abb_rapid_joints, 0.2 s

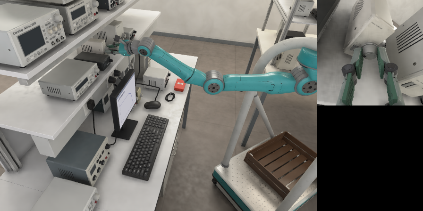R joints 37 77 45 -23 -50 -21, 1074 -662 1313, 56 -79 -26, -51 -58 64, 23. Camera 1410 430 1842, -40 -66 -64, -87 50 2
MoveAbsJ [36.7,77.3,44.8,-22.7,-50.2,-21.5], vmax, fine, tool0;
g_MoveTo 23.1;

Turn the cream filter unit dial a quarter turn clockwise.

MoveAbsJ [37.4,78.0,44.4,-18.5,-51.4,-17.2], vmax, fine, tool0;
g_MoveTo 18.4;
